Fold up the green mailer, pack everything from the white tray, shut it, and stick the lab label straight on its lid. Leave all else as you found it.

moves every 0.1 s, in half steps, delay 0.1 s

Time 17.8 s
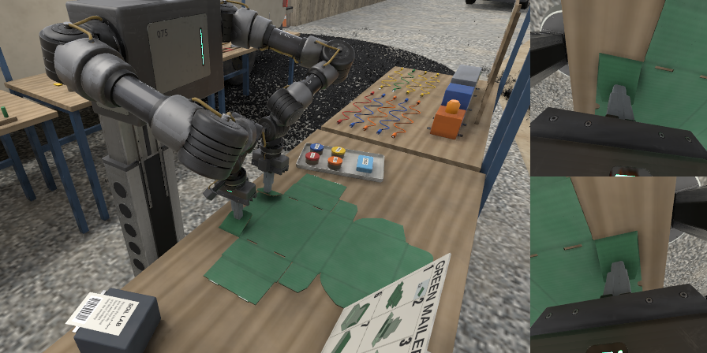C533 R484664446506599509414500551000e479572384 L507664482494599491582499442000e558570520

R457464410490476504500 L563464578508524494500
R486490400490476506500 L584490553510524494500
R526508399492480506500 L601508518510520496500
R552520400492482506500 L612518494508518496500e503482530
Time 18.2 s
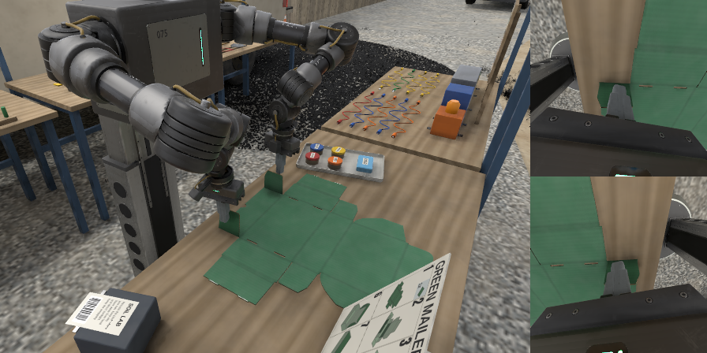C533 R477656430503600504407501538000e472563372 L519656496497600496572499431000e562560535

R560522400492484504500 L616522486508516496500
R564522402492484504500e481486481 L615522482508516494500
R567524407492486504500e492492490 L611524478506514494500
R573526413492486504500e506492504 L609524470506514494500
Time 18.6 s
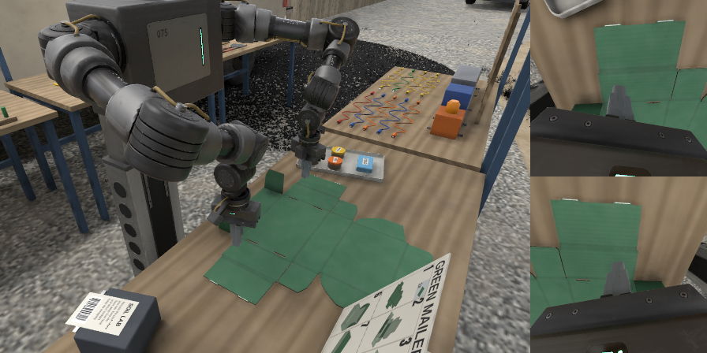C533 R489661409498600499403499526000e465560364 L544661493500600502563501422000e563558538

R577528419492486504500 L609528464508512496500
R579530423492488504500 L603530458508512496500
R579530429494490502500 L596530456506510496500
R566524444494492502500 L579524463504508494500
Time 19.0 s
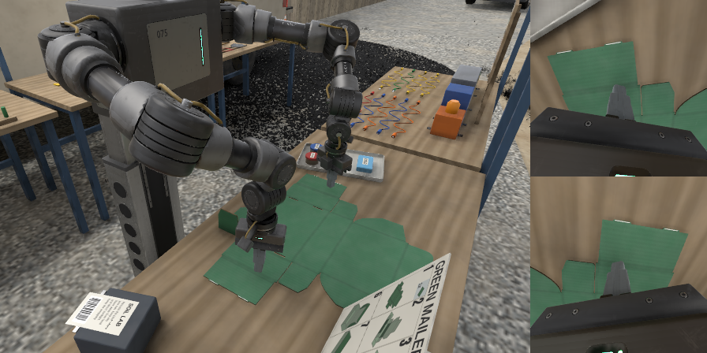C533 R502666395495600494402497519000e468560367 L562666487503600506557504418000e562559531

R548518458496494502500 L559518472504506496500
R527510477496496500500 L533510485
hold
L500500500500500498500
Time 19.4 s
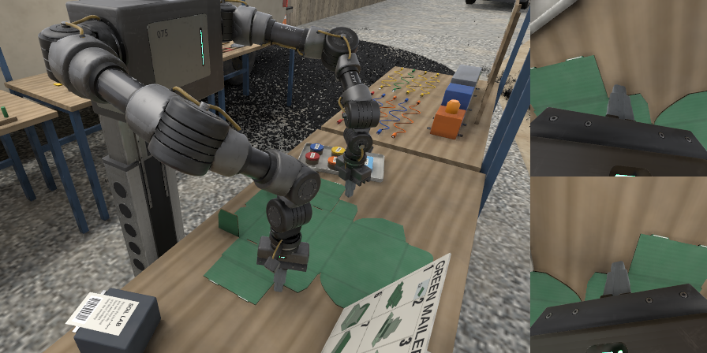C533 R513670386494599492401495514000e472563372 L575669481505599509553505415000e559563522

hold
R500498500
R502502500 L500504500
R504510500 L500510498
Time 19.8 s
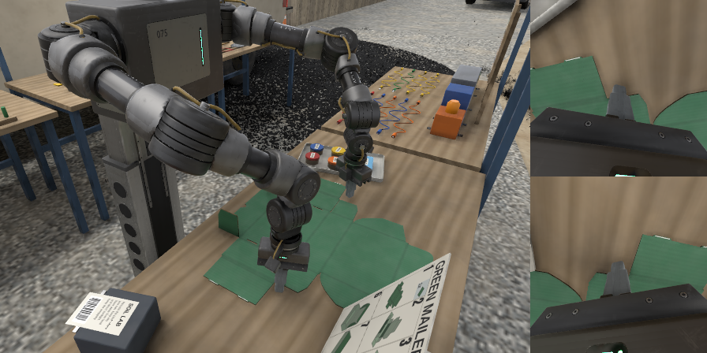C533 R513670386495599491401496514000e472563372 L575669481506599509553504415000e559563522

R506518502 L500516498
R508520502 L502518498
R508514502500498500500 L500514498500498500500
R506506504 L498508494
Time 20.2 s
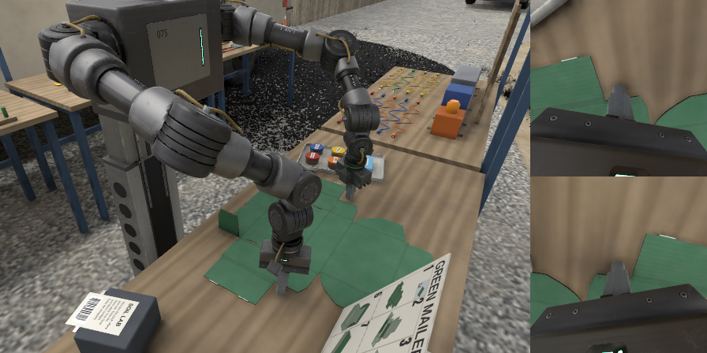C533 R514672386495599491401496514000e473565374 L575672481506599509553504415000e559565521

R506502506 L496502492
R506502510 L494500490e498494488
R508502512 L496500490
R506502512 L496500490
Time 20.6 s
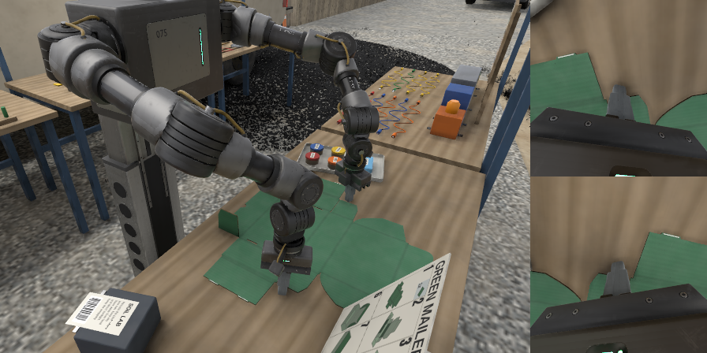C533 R515673386495599491401496513000e474566375 L574673480506599509554504416000e558565519

R506492510502500500500 L496490494498500500500
R504476508504500498500 L496472496496500502500
R506456510506502496500 L494456492494498504500
R509446518510506494500 L489446484492496506500
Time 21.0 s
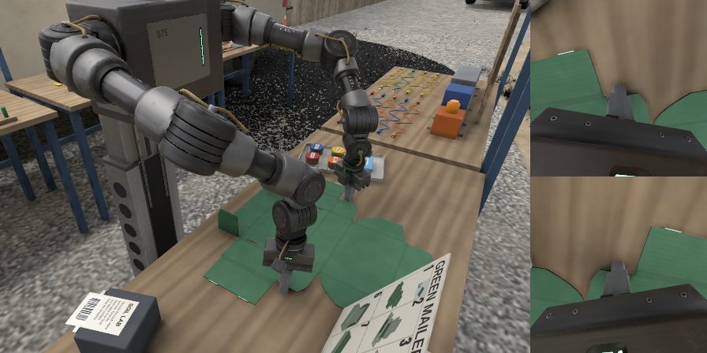C533 R516671387494599491401496513000e475565376 L574671479505600508554504416000e559563519

R513444526512510494500e489464480 L483446475488492506500
R519448533514512491500e491464484 L479448467486488507500
R526454543514516491500 L472454459486482509500
R530460551516522491500 L466462451484478511500
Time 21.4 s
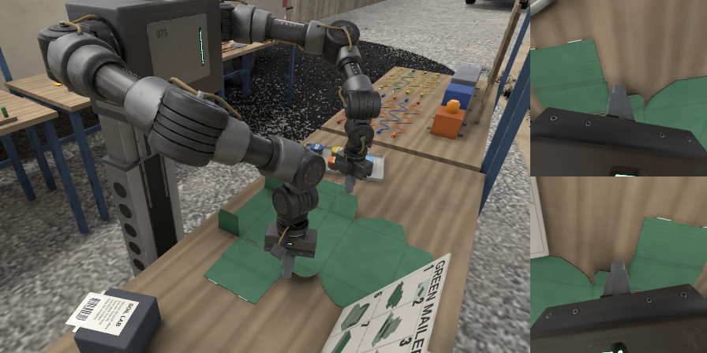C533 R518661391498600497402499519000e473558372 L571661475502600502558501419000e560557523

R536472557518526491500 L464474443484474513500
R540484559520530491500 L464486437483470515500
R544496556520532491500 L466498435485468515500
R544504554520530491500 L468504435485470515500
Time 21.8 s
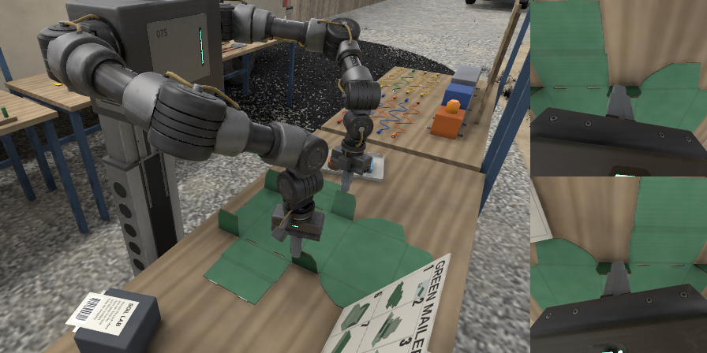C533 R524655401505600507406502535000e473557372 L565655465495600492571498429000e561557524

R542514554518526493500 L470512439486476513500
R536524551516520495500 L470524445488480512500e489530480
R534536547510514498500 L472536451494486508500
R527548539500508502500 L476548459502492502500
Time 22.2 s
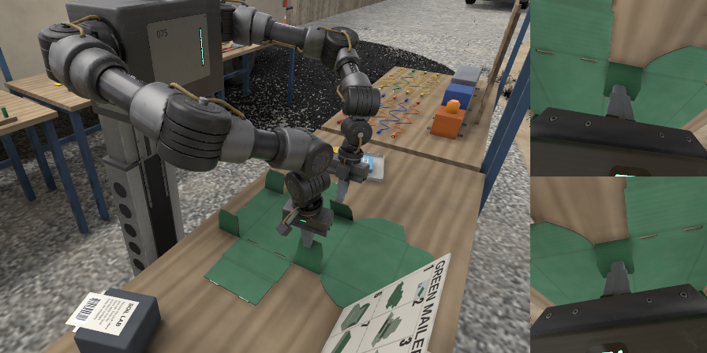C533 R532657411511598518414500551000e474563375 L559657454489598482582499443000e559562521

R521554531490502504500 L483554469508498494500
R511558518484500509500 L489558480514500489500
R504548508484500509500 L494548492514500489500
hold
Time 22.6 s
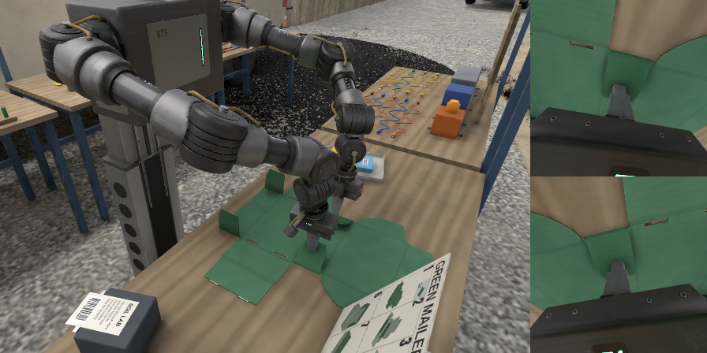C533 R536667417509599514416500554000e481570386 L555667447491599486584500446000e554569510

R500508500
hold
hold
R492480492498498500500 L504482510502502500500
